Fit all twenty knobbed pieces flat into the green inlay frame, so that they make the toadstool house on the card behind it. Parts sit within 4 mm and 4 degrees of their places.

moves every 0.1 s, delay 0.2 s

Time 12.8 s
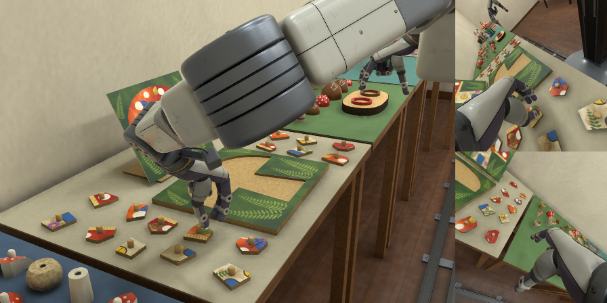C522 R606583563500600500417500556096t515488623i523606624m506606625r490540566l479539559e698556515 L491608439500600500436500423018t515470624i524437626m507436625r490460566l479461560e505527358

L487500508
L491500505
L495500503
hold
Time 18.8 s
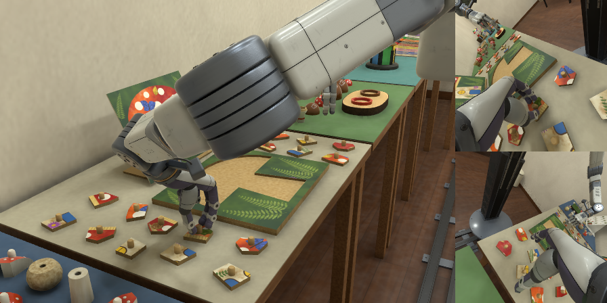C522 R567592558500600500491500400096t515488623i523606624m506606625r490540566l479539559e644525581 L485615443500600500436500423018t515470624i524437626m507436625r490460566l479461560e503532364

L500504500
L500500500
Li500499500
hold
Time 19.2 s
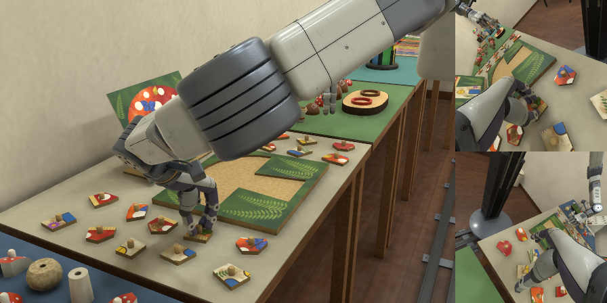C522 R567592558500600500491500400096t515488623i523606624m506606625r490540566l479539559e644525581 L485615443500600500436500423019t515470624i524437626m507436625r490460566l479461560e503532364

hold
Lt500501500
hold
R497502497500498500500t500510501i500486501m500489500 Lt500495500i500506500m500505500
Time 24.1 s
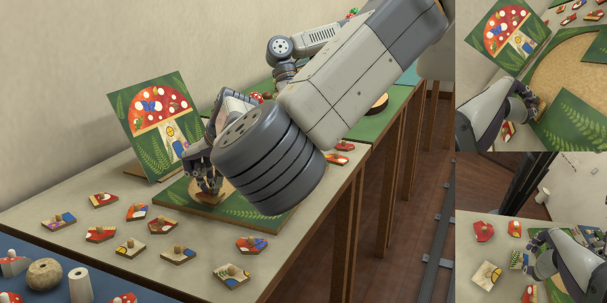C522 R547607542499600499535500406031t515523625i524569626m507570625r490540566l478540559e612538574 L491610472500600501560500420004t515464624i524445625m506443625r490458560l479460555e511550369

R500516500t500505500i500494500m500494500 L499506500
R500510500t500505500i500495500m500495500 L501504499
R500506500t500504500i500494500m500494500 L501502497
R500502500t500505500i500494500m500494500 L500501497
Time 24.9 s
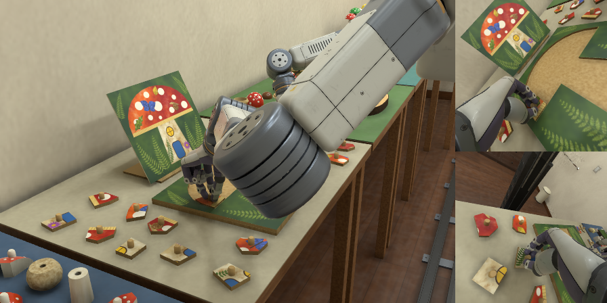C522 R547615542500600499535500406006t515535625i524555626m507556626r490540566l478540559e611542572 L491613470501600502559501419004t515463624i524445625m506443625r490458560l479460555e512550368

Rt500505498m499498498r500500498l501500498 L500501500500499500500
Rr500500497
Rl501500497
Rt500503499r500500497
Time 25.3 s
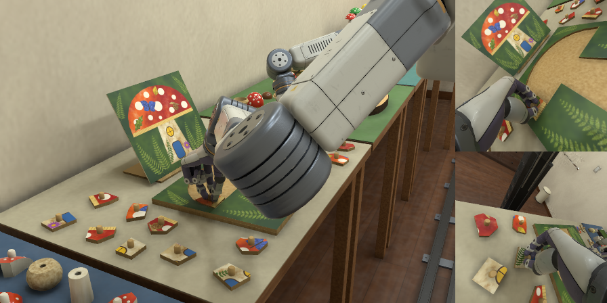C522 R547615542500600499535500406005t515535625i524555626m506556626r490540565l479540559e611542572 L491613470501600502559501420004t515463624i524445625m506443625r490458560l479460555e512550368

hold
Rr500501498l500500498
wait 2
R500495500 Lt500498500m500501500
R500489499 Lt501500500i500500501m500501500
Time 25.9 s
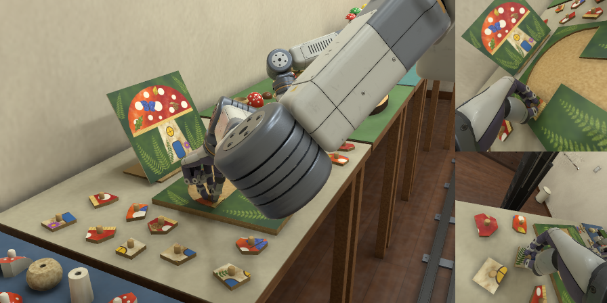C522 R547615542500600499535500406005t515536624i523555625m506556626r490541561l479540555e611542572 L491613470501600502560501420004t515463624i524445625m506443625r490458560l479460555e512550368

R498481496501505500500 Lt500502500i500498500m500498500
R497478490501512500500 L500499500t500504500i500496500m500496500
R495479483500521500500 L500495500t499511500i500488500m500489500r500500501l500500501
R494484477499529500500e517497506 L499489500t500512500i500484499m500486500r500501503l500500502
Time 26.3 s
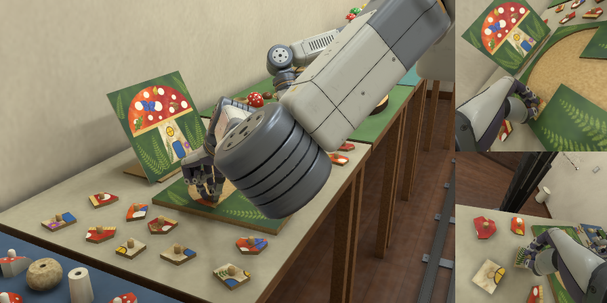C522 R547610541500600500530500405005t515536624i523555625m506556626r490541561l479540555e613540573 L491613470501600502560501420007t515464624i524444626m506441625r490458560l479460555e512550368

R492489471500536500500e521498506 L491484502500502500500i500489500m500491500r500502503
R491493467500541500500e522500504 L480482503500504500500r500501503l500500502
R491497465500543500500 L463484505499508500500l500500502
R490499465500543500500 L451487507499511500500r500500502
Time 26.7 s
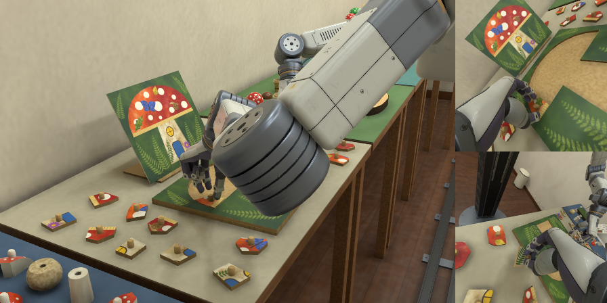C522 R544604531500600501488501401005t515535624i523555625m506556626r490541561l479540555e621539575 L488608471501600502558501419032t515476624i524429625m506429625r490460563l478460557e510547368

R491501465500542501500t499503499e514517493 L440491509500513501500
R491501465499542501500e515535481 L433494510500514501500l500501501
R491501465499542501500e511545472 L430497511500515501500l501501501
R490500465500544501500e502546466 L429498512500516501500
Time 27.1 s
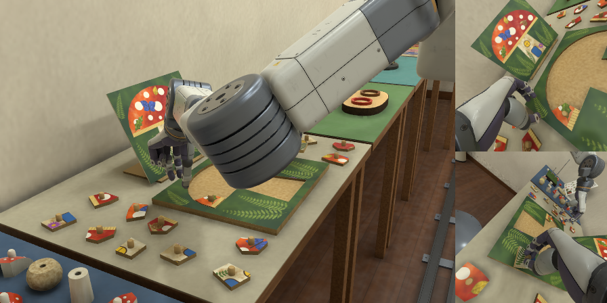C522 R541603519501600501440502420005t515535624i523555625m506556626r490541561l479540555e625542574 L471604473501600501547500412033t515477624i524429626m506429625r490460565l478460559e504542373

R489500465501544501500e494547460 L435501509499514501500r500500501
R489500465500545501500 L442502508499512501500
R490500465500544500500 L459504505500509501500
R490500465501544500500 L473504503500506501500
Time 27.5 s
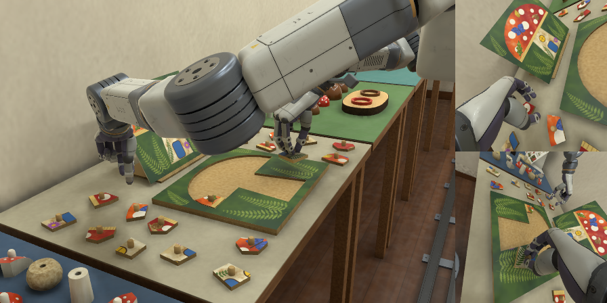C522 R536603503500600500404500474005t515535624i523555625m506556626r490541561l479540555e625565557 L440603478501600500526500403033t515477624i524429626m506429625r491460566l479461560e495540396

R490500464501544500500 L486505500500503501500
R491500464501543500500 L493505500
R492502467501539500500e473518433 L498506499
R493504472501534499500e476510443 L499505499
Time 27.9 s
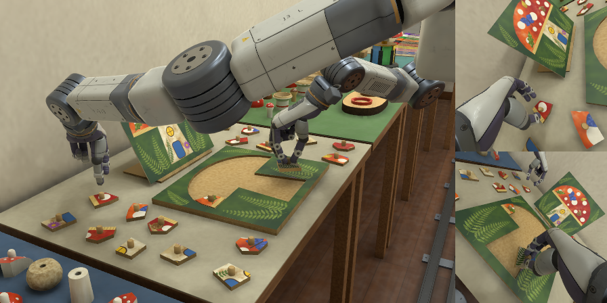C522 R532603490499600500406500534005t515535624i523555625m506556626r490541561l479540555e616580529 L431605479500600500519500402033t515477624i524429626m506429625r491460566l479461560e494539406

R495507480501525499500 L500504500499500500500
R497510486501516499500 L500502501
R499512493501509500500
R500512497
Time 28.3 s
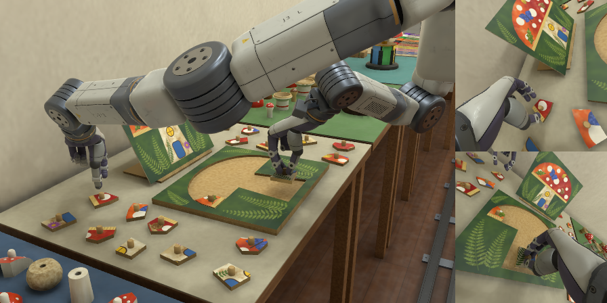C522 R530605480500600501428500570005t515535624i523555625m506556626r490541561l479540555e609583511 L430606479500600500519500402033t515477624i524429626m506429625r491460566l479461560e494540407

R500509499
R500507500
hold
R500502500
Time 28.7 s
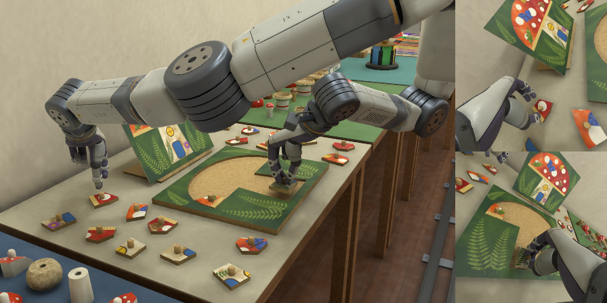C522 R529609478500600501432499574005t515535624i523555625m506556626r490541561l479540555e610583509 L430606479500600500519500402033t515477624i524429626m506429625r491460566l479461560e494540407

hold
hold
hold
R499503500500503499500 L500510500t500495500i499507500m501505500
R498507499501505498500 L500519500500501500500
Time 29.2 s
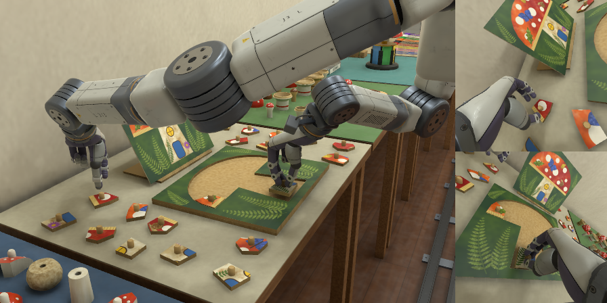C522 R529610478500600501432499573005t515535624i523555625m506556626r490541561l479540555e610583509 L430606479500600500519500402033t515477624i524429626m506429625r491460566l479461560e494540407

R498508499 L501521500i500507500m500505500
R499506500 L500516500t500496500i500507500m500505500
R500503499 L500510500t500496500i500507500m500505500
R501502498 L500505501t500496500i500507499m500505500
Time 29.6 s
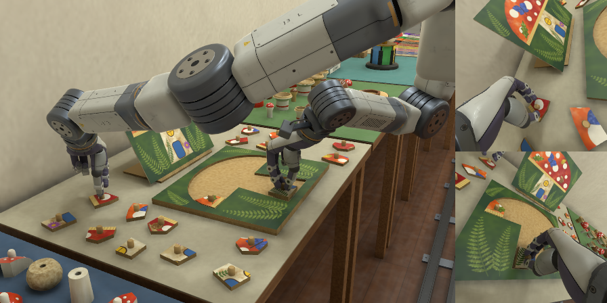C522 R529612478502600502436500576005t515535624i523555625m506556626r490541561l479540555e609583507 L430613479500600500518500402022t515472624i524436626m506434625r491460566l479461560e496542412

R501501497e497499502 Lt500496500i500507499m500505500
R501501497e495498505 L500501500t500496500i500506500m500505500
R500500498e496498504 Lt500496500i500505500m500505500
R500500498e497499501 Lt500496500i500504500m500506500
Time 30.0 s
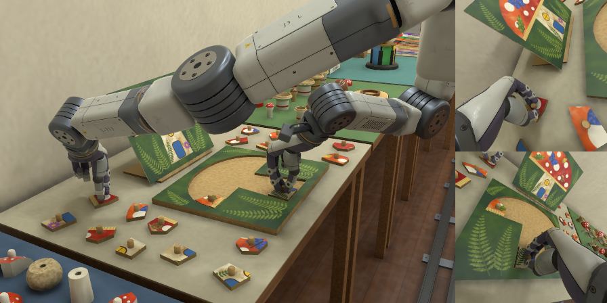C522 R529613477502600502435499576005t515535624i523555625m506556626r490541561l479540555e609583508 L430615479500600500518500402010t515468624i524445625m506440625r491460566l479461560e496542413

R500501499500501500500e497499502 Lt500499500i500502500m500501500
Re496498504 Lt500496499i499502499m500502499r500500499l500500499
R500501500500501500500 Lt500495498r500500497l500500498
Lt500494498i499503499m500504498l500500497
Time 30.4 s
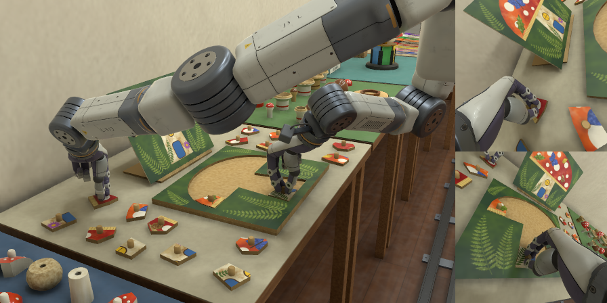C522 R529613477501600502436499577005t515536624i523555625m506556626r490541561l479540555e607582509 L430615479500600500518500402005t515466625i524449626m507443626r491460566l479461560e496542413

Lr500500497
Ll500499498
Lt500495499r499499498
hold
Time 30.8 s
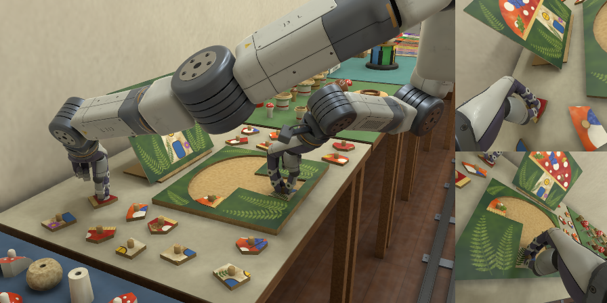C522 R529613477501600502437499577005t515536624i523555625m506556626r490541561l479540555e607582509 L430615479500600500518500402003t515465624i524449626m507444626r491460563l479461557e496542413

hold
Rt500502500i500499500m500498499 L500494500
Rt500499500i500499500m500499500 L500490500
Rt500498500i500502500m500502500 L499490499
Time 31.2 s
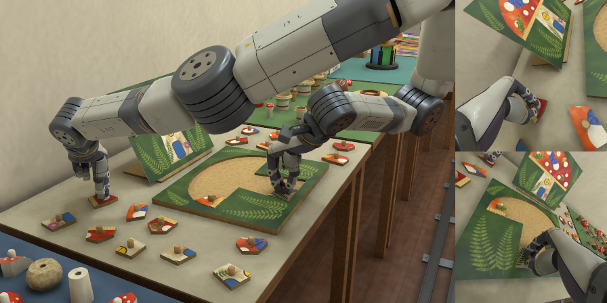C522 R529613477501600502437499577005t515536624i523555625m506556626r490541561l479540555e607582509 L430615479500600500518500402003t515465624i524450626m507444626r490459561l479460556e496542413

R500499500t500496500i500505500m500505500 L500493500
R500495500t500490500i500509499m500512500r500500501l500500501 L500495500
R500489502500499500500t500489500i500515500m500515500r500500502l500500502 L501495500500499500500
R501484509500495500500i500512500m500510500l500500503 L508491501500494500500
